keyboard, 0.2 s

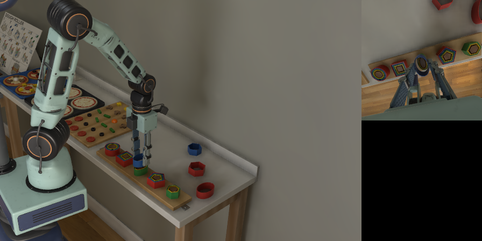R -96 887 1344, 0 100 0, 68 1 -74, 41. Base. Camera 968, 2 48 88, 100 -5 0

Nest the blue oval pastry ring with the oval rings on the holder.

> f2 s3 x6
